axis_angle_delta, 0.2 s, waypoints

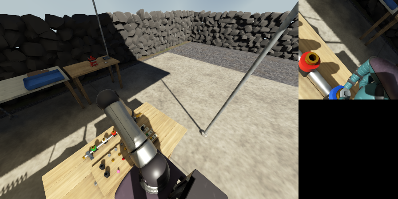R 567 -115 58, 0 0 -100, 95 30 0, 6, tips 15 33 124, 15 62 125, 7 45 63, -10 42 56, -22 41 51. Base. Camera 1 93 886, 51 -53 -68, -72 -69 0

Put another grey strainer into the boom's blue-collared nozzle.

position: 0.0 0.0 -0.1; gripper: 0.0; thumb: 0.0 0.8 -0.2; index: 0.1 -0.8 -0.2; middle: 0.0 0.0 0.0; ring: 0.0 0.0 0.0; little: 0.1 -0.1 0.1
base: 0.0 0.0 0.0
